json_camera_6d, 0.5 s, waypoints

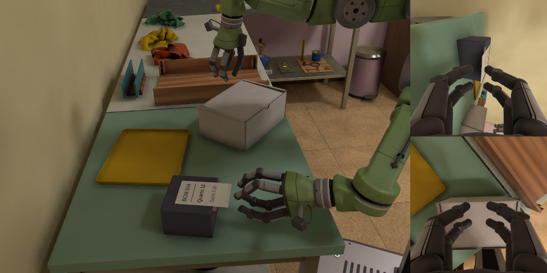R 63 -196 1125, -7 78 62, 62 -45 64, 28, tips 18 -22 147, 18 22 146, -18 22 147, -18 -21 146. L 84 129 791, -91 10 40, -30 -82 -48, 20, tips 18 18 146, 18 -18 146, -18 -18 147, -18 18 146. Base. Camera 615, -5 -84 -54
{"right": {"position": [0.063, -0.196, 1.125], "rotation": [-0.779, -0.430, 0.456, 0.623, -0.453, 0.638], "gripper": 0.028, "thumb": [0.018, -0.022, 0.147], "index": [0.018, 0.022, 0.146], "middle": [-0.018, 0.022, 0.147], "ring": [-0.018, -0.021, 0.146]}, "left": {"position": [0.084, 0.129, 0.791], "rotation": [-0.277, 0.561, -0.780, -0.303, -0.822, -0.483], "gripper": 0.020, "thumb": [0.018, 0.018, 0.146], "index": [0.018, -0.018, 0.146], "middle": [-0.018, -0.018, 0.147], "ring": [-0.018, 0.018, 0.146]}, "base": [0.000, 0.000, 0.000]}

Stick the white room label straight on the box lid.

{"right": {"position": [0.063, -0.196, 1.125], "rotation": [-0.779, -0.431, 0.457, 0.624, -0.452, 0.638], "gripper": 0.028, "thumb": [0.018, -0.023, 0.147], "index": [0.018, 0.022, 0.146], "middle": [-0.018, 0.022, 0.146], "ring": [-0.018, -0.022, 0.147]}, "left": {"position": [0.052, 0.127, 0.799], "rotation": [-0.278, 0.560, -0.780, -0.304, -0.822, -0.482], "gripper": 0.006, "thumb": [0.018, 0.010, 0.146], "index": [0.018, -0.010, 0.146], "middle": [-0.018, -0.009, 0.147], "ring": [-0.018, 0.010, 0.147]}, "base": [0.000, 0.000, 0.000]}
